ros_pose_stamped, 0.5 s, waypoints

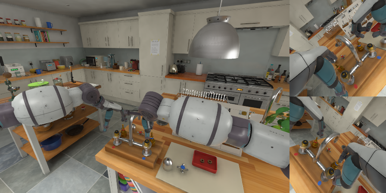R 685 239 182, 0 0 -100, 96 29 0, 15, tips 24 33 133, 26 83 135, 9 54 92. L 689 446 181, 0 0 -100, -94 33 0, 119, tips 22 13 152, 30 -130 154, 6 -124 155. Base. Head 23 22. Camera 166 36 618, 85 36 -38, 39 -92 0
right_pose: {position: {x: 0.6854, y: 0.2390, z: 0.1822}, orientation: {x: 0.595, y: 0.804, z: 0.002, w: 0.002}}
right_gripper: {position: 0.0148}
right_thumb: {thumb_x: 0.0237, thumb_y: 0.0332, thumb_z: 0.1331}
right_index: {index_x: 0.0257, index_y: 0.0830, index_z: 0.1352}
right_middle: {middle_x: 0.0088, middle_y: 0.0539, middle_z: 0.0924}
left_pose: {position: {x: 0.6886, y: 0.4464, z: 0.1815}, orientation: {x: 0.579, y: -0.815, z: 0.001, w: 0.001}}
left_gripper: {position: 0.1190}
left_thumb: {thumb_x: 0.0220, thumb_y: 0.0131, thumb_z: 0.1521}
left_index: {index_x: 0.0301, index_y: -0.1296, index_z: 0.1536}
left_middle: {middle_x: 0.0057, middle_y: -0.1236, middle_z: 0.1554}
base: {forward: 0.0000, left: 0.0000, turn_left: 0.000}
head: {pan: 0.402, tilt: 0.386}

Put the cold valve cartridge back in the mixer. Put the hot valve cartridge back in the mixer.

right_pose: {position: {x: 0.6854, y: 0.2390, z: 0.1821}, orientation: {x: 0.595, y: 0.804, z: 0.002, w: 0.002}}
right_gripper: {position: 0.0615}
right_thumb: {thumb_x: 0.0249, thumb_y: 0.0046, thumb_z: 0.1542}
right_index: {index_x: 0.0263, index_y: 0.1203, index_z: 0.1551}
right_middle: {middle_x: 0.0056, middle_y: 0.0827, middle_z: 0.1439}
left_pose: {position: {x: 0.6885, y: 0.4465, z: 0.1814}, orientation: {x: 0.579, y: -0.815, z: 0.001, w: 0.001}}
left_thumb: {thumb_x: 0.0213, thumb_y: 0.0133, thumb_z: 0.1522}
left_index: {index_x: 0.0303, index_y: -0.1297, index_z: 0.1539}
left_middle: {middle_x: 0.0057, middle_y: -0.1302, middle_z: 0.1539}
head: {pan: 0.400, tilt: 0.386}
